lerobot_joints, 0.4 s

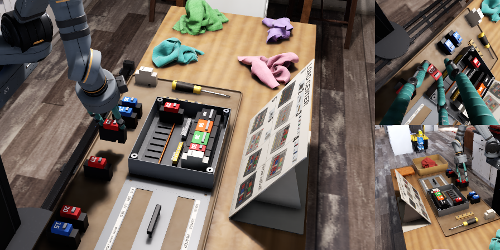R joints -22 57 28 135 24 46 -80, 424 44 966, 0 46 -89, -1 89 46, 51. Torso joints 827. Base. Camera 836 -934 1837, -15 75 -65, 97 22 3
{"j1.pos": -22.5, "j2.pos": 57.1, "j3.pos": 28.1, "j4.pos": 135.0, "j5.pos": 24.4, "j6.pos": 45.8, "j7.pos": -79.9, "grip.pos": 40, "t1.pos": 827.3, "forward.pos": 0.0, "left.pos": 0.0, "turn_left.pos": 0.0}

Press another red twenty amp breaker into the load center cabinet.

{"j1.pos": -24.9, "j2.pos": 45.7, "j3.pos": 24.1, "j4.pos": 123.7, "j5.pos": 20.5, "j6.pos": 56.7, "j7.pos": -63.8, "grip.pos": 9, "t1.pos": 827.3, "forward.pos": 0.0, "left.pos": 0.0, "turn_left.pos": 0.0}
